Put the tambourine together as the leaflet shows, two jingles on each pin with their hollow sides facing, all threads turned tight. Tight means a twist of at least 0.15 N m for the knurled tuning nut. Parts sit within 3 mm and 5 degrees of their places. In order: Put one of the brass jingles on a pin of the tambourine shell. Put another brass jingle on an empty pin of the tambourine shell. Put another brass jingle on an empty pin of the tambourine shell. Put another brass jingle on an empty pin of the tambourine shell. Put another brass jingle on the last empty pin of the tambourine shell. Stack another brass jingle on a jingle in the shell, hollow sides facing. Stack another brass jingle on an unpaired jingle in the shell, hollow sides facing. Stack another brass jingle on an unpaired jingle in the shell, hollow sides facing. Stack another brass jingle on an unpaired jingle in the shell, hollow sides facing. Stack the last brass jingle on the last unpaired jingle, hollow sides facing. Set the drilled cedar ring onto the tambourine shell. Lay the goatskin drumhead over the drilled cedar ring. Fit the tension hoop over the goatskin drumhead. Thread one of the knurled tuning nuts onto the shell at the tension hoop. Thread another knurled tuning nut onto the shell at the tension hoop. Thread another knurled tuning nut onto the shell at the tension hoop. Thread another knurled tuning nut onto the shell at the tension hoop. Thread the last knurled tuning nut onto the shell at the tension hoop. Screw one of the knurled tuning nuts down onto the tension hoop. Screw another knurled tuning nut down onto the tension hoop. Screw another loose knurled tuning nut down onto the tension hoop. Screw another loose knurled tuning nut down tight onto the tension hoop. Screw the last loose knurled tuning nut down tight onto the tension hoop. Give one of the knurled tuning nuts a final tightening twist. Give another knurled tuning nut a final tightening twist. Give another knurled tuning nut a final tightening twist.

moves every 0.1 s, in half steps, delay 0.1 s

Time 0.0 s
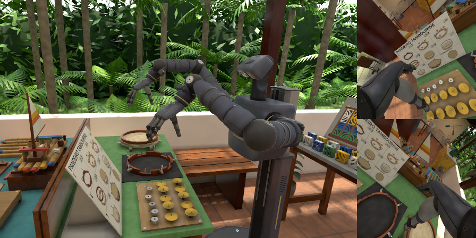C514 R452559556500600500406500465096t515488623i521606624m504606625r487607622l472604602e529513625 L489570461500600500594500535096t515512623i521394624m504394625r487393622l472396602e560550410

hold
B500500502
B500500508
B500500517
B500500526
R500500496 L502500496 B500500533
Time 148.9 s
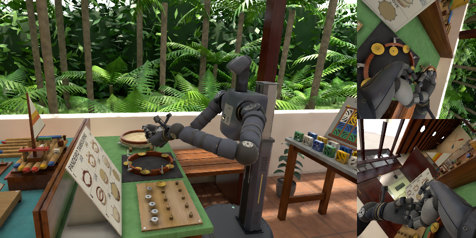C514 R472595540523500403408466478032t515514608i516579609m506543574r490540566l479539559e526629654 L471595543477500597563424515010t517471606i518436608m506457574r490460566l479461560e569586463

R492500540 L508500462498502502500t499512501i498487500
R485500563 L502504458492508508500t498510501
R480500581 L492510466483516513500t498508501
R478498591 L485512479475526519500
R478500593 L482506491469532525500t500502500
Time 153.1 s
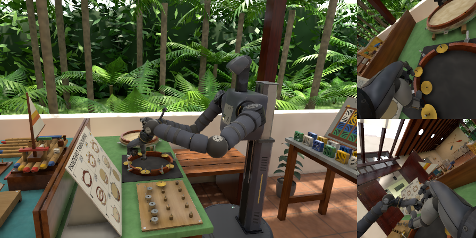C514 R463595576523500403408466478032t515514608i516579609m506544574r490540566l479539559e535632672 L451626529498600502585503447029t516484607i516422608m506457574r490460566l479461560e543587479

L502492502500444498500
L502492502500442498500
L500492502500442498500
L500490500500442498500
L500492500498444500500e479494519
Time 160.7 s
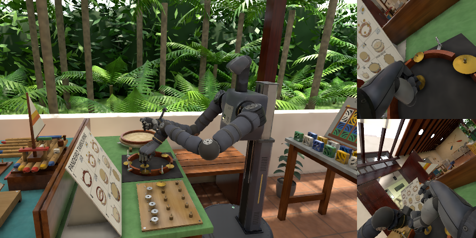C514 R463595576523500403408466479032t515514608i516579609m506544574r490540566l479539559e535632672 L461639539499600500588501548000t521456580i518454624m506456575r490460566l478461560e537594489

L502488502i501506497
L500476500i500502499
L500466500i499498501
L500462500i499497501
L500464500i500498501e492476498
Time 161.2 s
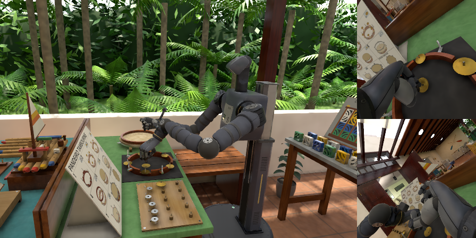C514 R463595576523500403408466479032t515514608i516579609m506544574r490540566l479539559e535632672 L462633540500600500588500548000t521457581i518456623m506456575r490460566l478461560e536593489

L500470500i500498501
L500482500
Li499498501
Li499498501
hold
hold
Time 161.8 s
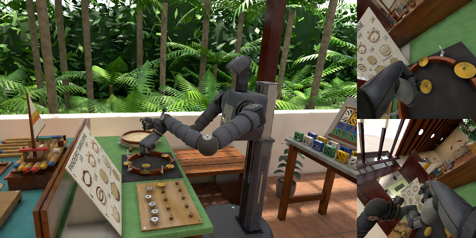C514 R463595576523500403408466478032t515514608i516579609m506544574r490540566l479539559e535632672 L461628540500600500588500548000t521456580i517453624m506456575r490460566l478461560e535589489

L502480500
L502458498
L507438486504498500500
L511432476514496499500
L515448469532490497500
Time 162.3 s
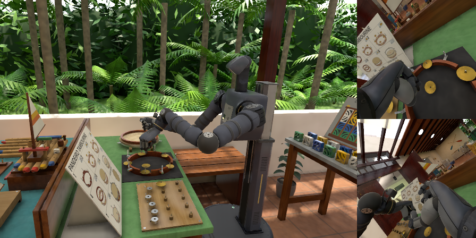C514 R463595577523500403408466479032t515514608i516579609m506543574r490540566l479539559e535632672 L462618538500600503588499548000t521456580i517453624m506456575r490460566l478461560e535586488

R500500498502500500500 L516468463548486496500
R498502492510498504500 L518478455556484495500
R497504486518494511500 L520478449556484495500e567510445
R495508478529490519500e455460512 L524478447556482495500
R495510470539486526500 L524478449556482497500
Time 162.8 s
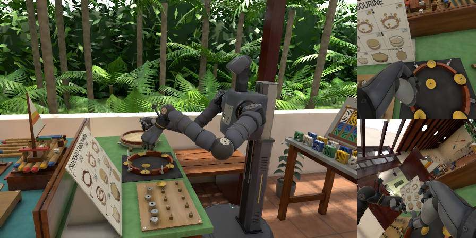C514 R463596574526511404411463472032t515514608i516579609m506543574r490540566l479539559e532629673 L467609528500588547580471553000t521456580i517453624m506456575r490460566l478461560e548587475

R493512468545484528500 L524480449556484497500
R494514466547484528500 L524482449558484495500
R496512464547486528500 L526482451558482495500
R496512462547486528500 L526482451556482497500
R496512462547484528500 L526482453556484497500
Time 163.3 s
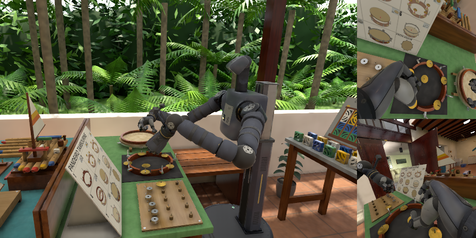C514 R462602565530556422428460444032t515514608i516579609m506543574r490540566l479539559e516614672 L474602516492551586570442542000t521456580i517453624m506456575r490460566l478461560e567591465

R496514462547484528500 L524484455556484497500
R498514460545486528500 L524486459552484496500
R498514460545486528500 L522486463546486496500
R500514462547484528500 L515488475534492498500
R500516462547484528500 L509494484522494499500
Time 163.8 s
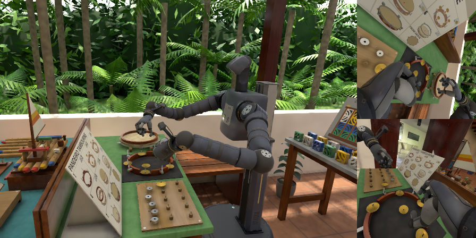C514 R460607555518591463449476417032t515514608i516579609m506543574r490540566l479539559e502595658 L480596504479505598563424518000t521456580i517453624m506456575r490460566l478461560e585593461

R500518464545484528500 L504498494512498499500
R502520466543486528500
R502530466533490522500
R502544466519494513500
R503556472e503508472
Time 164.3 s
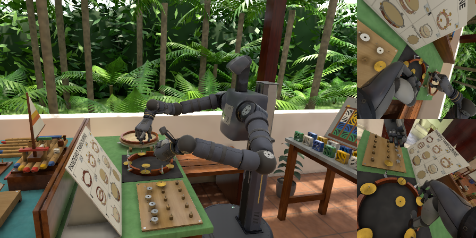C514 R460614547500600496462496408032t515514608i516579609m506544574r490540566l479539559e499585644 L481595503478500597562423514000t521456580i517453624m506456575r490460566l478461560e586594461

R505562476502498502500
R505564480500500500500
R505562480
R503548484
R505534488
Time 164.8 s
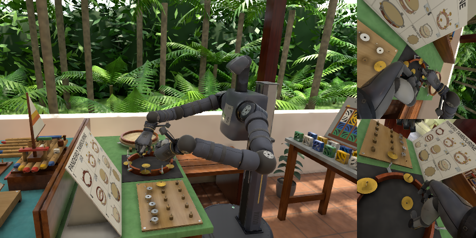C514 R461632541499600498463498407032t515514608i516579609m506544574r490540566l479539559e501592637 L480596504478500597562423514000t521456580i517453624m506456575r490460566l478461560e586594461

R502516494
R502506500
R500500500
hold
hold
hold
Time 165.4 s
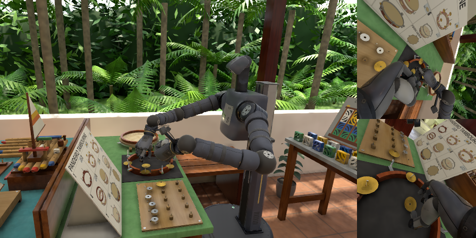C514 R461634540499600498463498407032t515514608i516579609m506543574r490540566l479539559e502593636 L480596504478500597562423514000t521456580i517453624m506456575r490460566l478461560e586594461

hold
Lt500500502i500496501
Lt499501515i498482504
Lt497517537i497464504
Lt495545540i498454501l501500500
Lt495551525i499459497
Lt497537506i500473495
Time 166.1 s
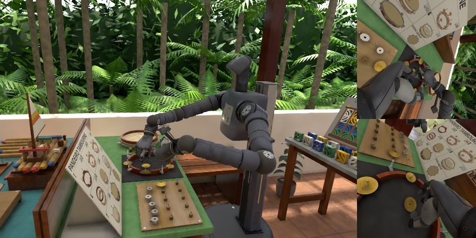C514 R461634540499600498463497407032t515514608i516579609m506544574r490540566l479539559e502593636 L480596504478500597562423514048t516495625i515407627m506456575r490460566l478461560e586594461

Lt499517498
hold
hold
R500512500 Lt500489501i500508501
R502524498 Lt500489501i500512501
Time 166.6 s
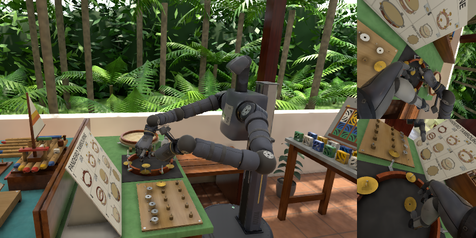C514 R461634540499600498463497407032t515514608i516579609m506543574r490540566l479539559e502593636 L480596504478500597562423514070t515511623i515395624m506456575r490460566l479461560e586594461

R502530498 Lt500488500i500512500
R500528498 Lt500491496i500513491
R502524498 Lt500489489i501513484
R502518500 Lt501489488i501507491
R500510502 Lt500494497i500501501m500500498r500499499l500499498
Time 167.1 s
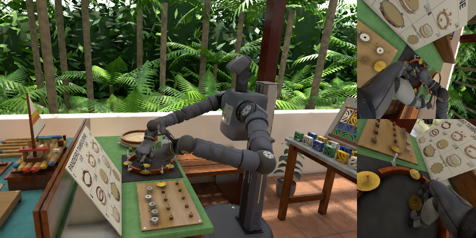C514 R461642539499600498463497407032t515514608i516579609m506544574r490540566l479539559e503597635 L480596504478500597562423514035t516488615i516420612m506456575r490460566l479461560e586594461

R498504502 Lt499500496i500501497m500500499r500499500l501500500
R500502500 Lt500499496i500501498
Lt500496495i500503498m500500499r500500498l500500499
Lt500499496i500500497m500500501r500501500l500499500
Lt500500501i500501499l500500499
Lt500498501i500502499m500500498r500500498l500500498
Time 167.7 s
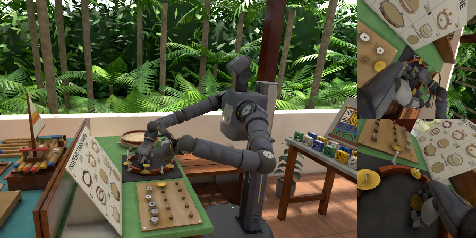C514 R461643540499600498463497407032t515514608i516579609m506543574r490540566l479539559e504597635 L480596504478500597562423514030t515485609i516422610m506457574r490460565l479461559e586594461

Lt500501499i500499499m500500501r500500501l500500501
Lm500500501
hold
Rt501504498i501496498
Rt502512498i502489498
hold
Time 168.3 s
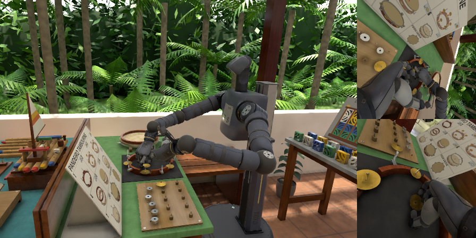C514 R461643540499600498463497407028t516517607i516576608m506544574r490540566l479539559e504597635 L480596504478500597562423514032t515486608i516421609m506456574r490460566l479461560e586594461

Rt501508500i501495500
Rt499501499i500498499m500500499r500500499l500500499
Rt499502498i500497498m500500497r500500497l500500497
Rl501500497
Rt500502499m500500497r500500497
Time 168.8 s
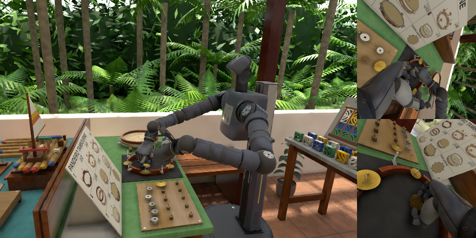C514 R461643540499600498463497407024t516520607i517574608m506544572r490540563l478539557e504597635 L480596504478500597562423514032t515486608i516421609m506456574r490460566l479461560e586594461

Rm500500497r500500497l501501498
hold
Rm500500497r500500497l500500498
Rm500500497r500501498l500500498
R500498500
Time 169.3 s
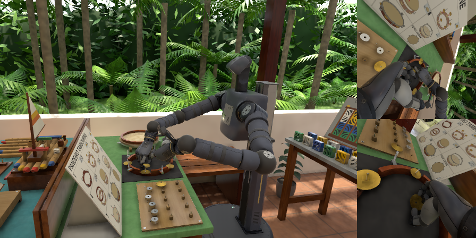C514 R461643540499600498463497407024t516520606i517574607m506544568r490540560l479540554e504597635 L480596504478500597562423514032t515486608i516421609m506456574r490460566l479461560e586594461

Rm500501498r500501498l500501499
R500496500
R500492500
R500490502
R500486502
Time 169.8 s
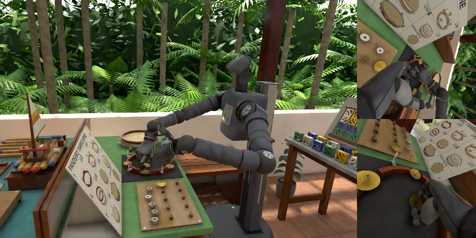C514 R461642540499600498463497407024t516520606i516574607m506545565r490541558l478541553e503597635 L480596504478500597562423514032t515486608i516421609m506456574r490460566l479461560e586594461

R500472500
R500456498
R500434500
R502420502e486458503
R504416502e486454505
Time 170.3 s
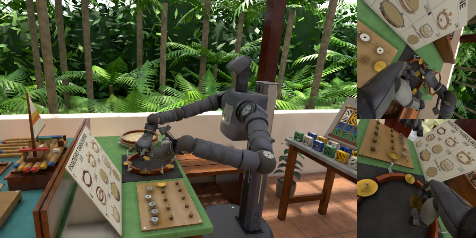C514 R461627540499600497463497407024t516520606i516574607m506545565r490541558l478541553e501590636 L480596504478500597562423514032t515486608i516421609m506456574r490460566l479461560e586594461

R506422504496502498500 Le502492496
R506444508482506489500
R504468510469510481500
R501480512463512476500
R501482512463512476500
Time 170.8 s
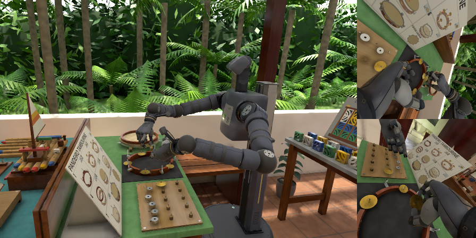C514 R463614541508598481457487411024t516520606i516574607m506545565r490541558l478541553e500588641 L480596504478500597562423514032t515486608i516421609m506456574r490460566l479461560e587593460

R504482510463512476500
R506482508463512478500
R506482510463512478500
R505484512463514476500
R507484512463514476500
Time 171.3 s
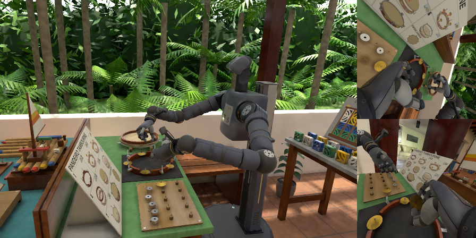C514 R465608542524579444440467427024t516520606i516574607m506545565r490541558l478541553e505603653 L480596504478500597562423514032t515486608i516421609m506456574r490460566l479461560e587593460

R510484510463512478500
R510486508463512478500
R508486510461512476500e533546518 L500500502
R508486510461512476500 L497500518
R510486508463512478500 L492500538
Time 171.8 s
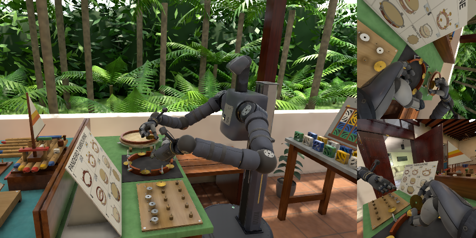C514 R467603544530552420426460446024t516520606i516574607m506545565r490541558l478541553e512614657 L480596504478500597562423514032t515486608i516421609m506456574r490460566l479461560e587593460

R512486507463512478500 L487500557
R510488506463512476500 L483500567
R508492504463512476500 L483498571
R508494500465512478500 L483498573500498500500
R510490492471510483500 L485500571
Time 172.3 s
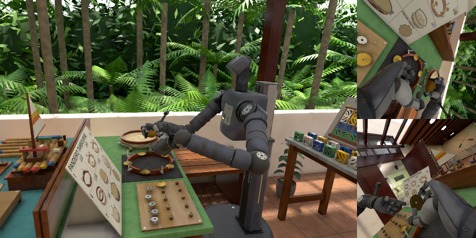C514 R469598545527515405412462470024t516520606i516574607m506545565r490541558l478541553e524627657 L476596521478500597562423514032t515486608i516421609m506456574r490460566l479461560e581596462

R513486487479508487500 L485500567
R513488479488504493500 L488500551
R511494474 L492500536
R505498482 L497500518
hold
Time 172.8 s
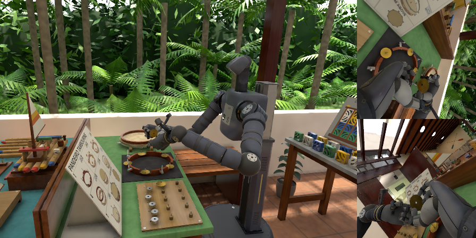C514 R472595540523500403408466479024t516520606i516574607m506545565r490541558l478541553e530632650 L473596535477500597562423515032t515486608i516421609m506456574r490460566l479461560e573599466

hold
hold
L500500500
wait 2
L495500512
L491498524
L491498530
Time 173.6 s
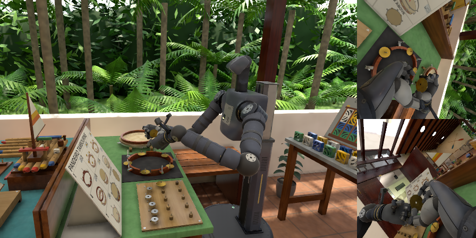C514 R472595540523500403408466478024t516520606i516574607m506545565r490541558l478541553e529632650 L472596537477500597562423514032t515486608i516421609m506456574r490460566l479461560e573599466

L491500532
L493500526
L495500518
L498500510
hold
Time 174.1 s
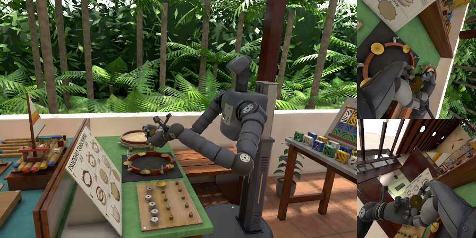C514 R472595540523500403408466478024t516520606i516574607m506545565r490541558l478541553e529632650 L470596544477500597562423515032t515486608i516421609m506456574r490460566l479461560e568601469

hold
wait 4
L500500500504502500500
L500500500510504502500
L500502500512506503500
L500502500510506502500
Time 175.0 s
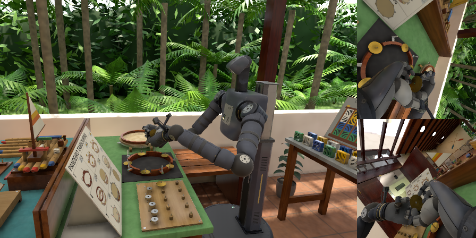C514 R472595540523500403408466478024t516520606i516574607m506545565r490541558l478541553e529632650 L470595543479495598563423510032t515486608i516421609m506456574r490460566l479461560e568602469

L500500500506504502500
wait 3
L500500500
hold
hold
Lt501492498i501508499
Lt500496500i500502500r500500499
Lt500498500i500501499m500500497r500500498l500500498
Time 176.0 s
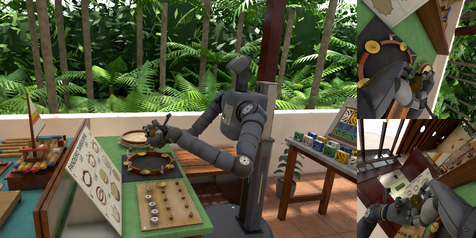C514 R472595540523500403408466478024t516520606i516574607m506545565r490541558l478541553e529632650 L470595543481491598564424506030t516484608i516423609m506456574r490460566l479461560e568604470

Lt500503500i501506499m500499500r500499500l500501500
Lt500503500i501506499m500500501r500500501
Li501505500
Rt499504499i501494498m500500499r500501500l500501499 Lt500499499i500501499m500501500r499500500l501499500
Lt500497500i500502499m500500497r500500497l501499498
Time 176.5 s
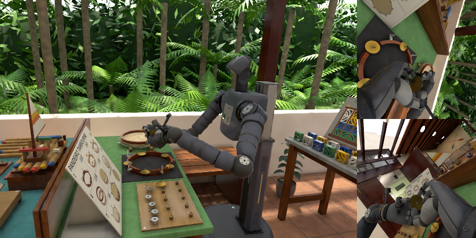C514 R472595540523500403408466478024t517520606i517573607m506545565r490541558l478541553e529632650 L470595543481492598564424506027t516484608i517429608m506456574r490460566l478462560e568604470

Lt500497499m500500497l501500497
Lt501497499i501504499m500500497r500500497l500500497
Lm500500497r500500497l500500497
Lt500498499m500500497
Lm500500497r500499498l500499498
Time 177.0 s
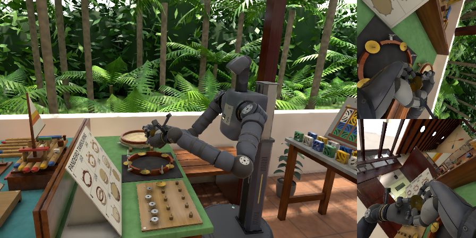C514 R472595540523500403408466478024t516520607i517573607m506545564r490542557l478542552e529632650 L470595543482491598564424505024t516481607i517429608m506456570r490460562l479461556e568604470

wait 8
L500500498
hold
L500500496
hold
hold
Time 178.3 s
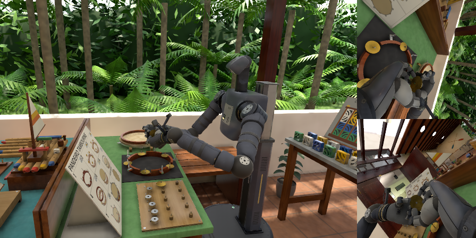C514 R472595540523500403408466478024t516520607i517573607m506545564r490542557l478542552e529632650 L470596543482491598564424505023t516481607i517429608m506456567r490459560l478460554e568604470

L502500500t500497500i500503500r500499499
Li500503500
hold
Lt500497499i500503500
Lt501497499
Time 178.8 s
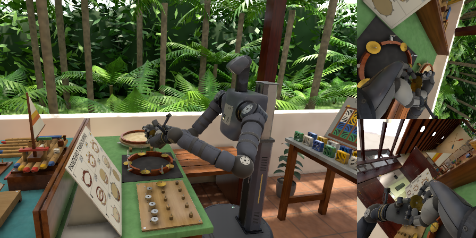C514 R472596540523500403408466479024t515520607i517573607m506545564r490542557l478542552e529632650 L471595543481491598564424506018t516478607i518435607m506456567r490458560l479460554e569604470

R500500500 L500500500t501498499i500501500
Lt500501500i500498501m500500501r500500501l500500501
Rt502504500i501495499 Lt499505501i499492501m500500504r500500502l501501502
Lt498508502i498486502m500500506r499500504l501502503
Lt499507502i498488502m500500505l500501503
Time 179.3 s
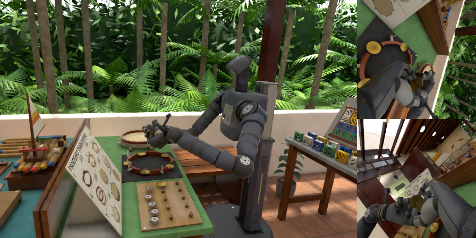C514 R472596540523500403408466478024t516520607i517573607m506545564r490542557l478542552e529632650 L471595542481492598564424506019t516478607i517433608m506457569r490459561l479460555e569604470

Li499493501m500500503r500500502
Lr500500502l500500502
hold
Lr500501501
Lr500501501
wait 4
L500500502508504502500
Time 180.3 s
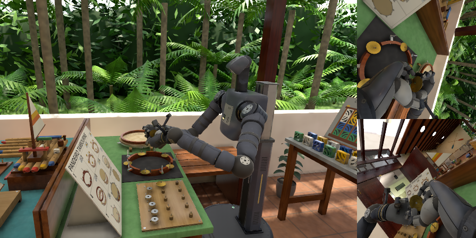C514 R472596540523500403408466478024t517520607i517572607m506545564r490542557l478542552e529632650 L471595542481491598564424506031t515485609i516421609m506457574r490460566l479461559e569604470

L500500504516510505500
L500502504520512505500
L500500504520512505500
Rt499504498
L500500502504502500500
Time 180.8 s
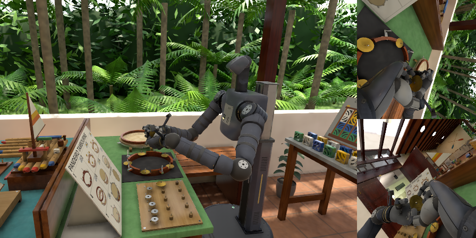C514 R471596540523500403408466478024t517520607i517572607m506545564r490542557l478542552e529632650 L471595543490478597567426490031t515485609i516421609m506457574r490460566l479461559e568610474

hold
hold
hold
L500502500t501492498i501508498
Lt502489498i502511498
Li501509499
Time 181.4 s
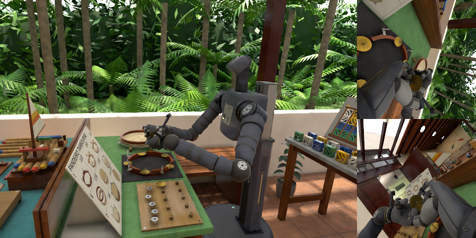C514 R471596540523500403408466478024t516520607i517573608m506545564r490542557l478542552e529632650 L471595543491476597567426488029t516483608i516423609m506457574r490460566l479461559e568610474

Li500501499
Lt499500499i500503499m500500499r500500499l500499499
L500500502i501504498m500500497r500500497l501499498
Lt499500499i501506499l501500497
Lt500497499m500500497r500500497l501500497
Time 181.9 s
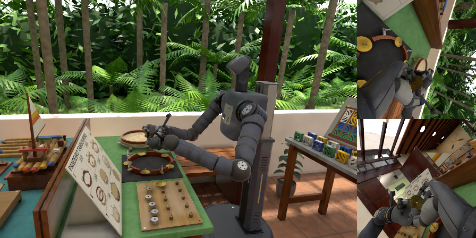C514 R472596540523500403409466478024t516520607i517573608m506545564r490542557l478542552e529632650 L471595543491476597567426488022t517479607i517428608m506457573r490460564l479461558e568610474

Lm500500497r500500497
L500498502t500497499m500500497r500500497l500499498
hold
Lm500500497r500499498l500499498
hold
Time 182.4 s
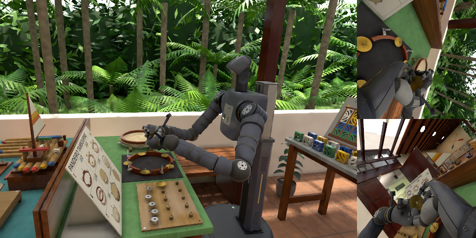C514 R471595540523500403408466479024t516520607i517573608m506545564r490542557l478542552e529632650 L471595543491476597567426488022t516479606i517428608m506457568r490460560l479460554e568610475

hold
Rt500502499i500498499
Rt499500500i500499500
Rt500498500i500501500
Ri500502500
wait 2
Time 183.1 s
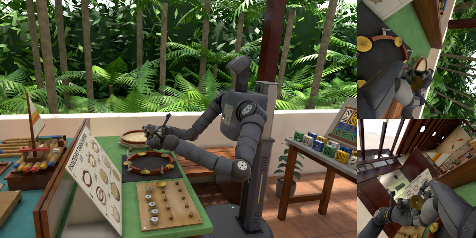C514 R471596540523500403408466478026t516519607i517574607m506545564r490542557l478542552e529632650 L471595543491476597567426488022t516479606i517428608m506457566r490459559l479459553e568610475

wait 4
Rt499494503i498506504m500499503r500500502l500500501
Rt499494504i498507505m500499506r500498503l500500503
Rt499496503i499504503m500500506r500497504l501498505
Ri500501500m500500506r500498504l500499503
Rr500499503
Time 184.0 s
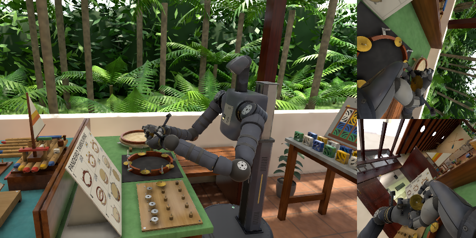C514 R472596540523500403408466478035t515513610i515581612m506544570r490540561l478540556e529632650 L471595544491476597567426488022t516479606i517428608m506457566r490459559l479459553e568610475

Rm500500503r500500502l500500502
Rr500501503l501499503
hold
hold
R498498502
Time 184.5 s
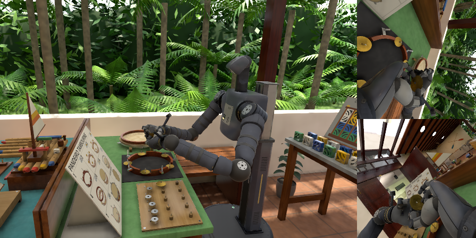C514 R472596540523500403408466478035t515513610i515581611m506544574r490540566l479539559e529632650 L471595544491476597567426488022t516479606i517428608m506457566r490459559l479459553e568610475

R494498508
R491498524
R490500540
R488500553
R485498563500500498500
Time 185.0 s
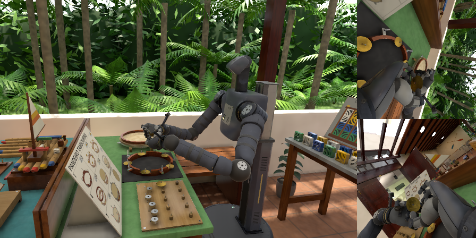C514 R469595546523500403408466479035t515513610i515581611m506544574r490540566l479539559e530632653 L471595544491476597567426488022t516479606i517428608m506457566r490459559l479459553e568610475

R477494575507502486500
R470490585513502475500
R464486594515504469500 L502502500494502504500
R461486598516504465500 L506504496486504505500
R461484600518504461500 L510504492478508507500
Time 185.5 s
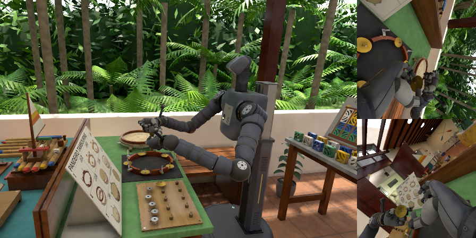C514 R462593569521505402403486479035t515513610i515581611m506544574r490540566l479539559e527626673 L471596543492479598568427490022t516479606i517428608m506457566r490459559l479459553e568610474

R459484600518504461500 L512506493469510511500
R459484600518504463500 L512508495467512513500
R459486600518502463500 L514508495465512512500
R459486600518502461500 L514508493465512512500
R459484600518504463500 L514508495465512512500
